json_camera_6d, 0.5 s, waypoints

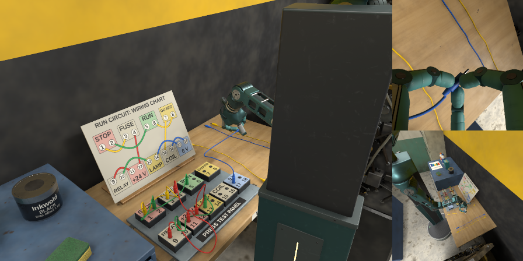R 188 -2 1300, 36 56 75, 93 -13 -35, 10, tips 0 -14 136, 10 6 135, -12 7 136. Base. Camera 757, -4 -87 -48
{"arm": {"position": [0.188, -0.002, 1.300], "rotation": [0.103, -0.819, 0.565, 0.927, -0.127, -0.353], "gripper": 0.010, "thumb": [0.000, -0.014, 0.136], "index": [0.010, 0.006, 0.135], "middle": [-0.012, 0.007, 0.136]}, "base": [0.000, 0.000, 0.000]}

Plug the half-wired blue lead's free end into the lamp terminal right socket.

{"arm": {"position": [0.247, 0.006, 1.192], "rotation": [-0.348, -0.808, 0.475, 0.924, -0.380, 0.031], "gripper": 0.000, "thumb": [0.000, -0.010, 0.133], "index": [0.010, 0.004, 0.134], "middle": [-0.007, 0.001, 0.131]}, "base": [0.000, 0.000, 0.000]}
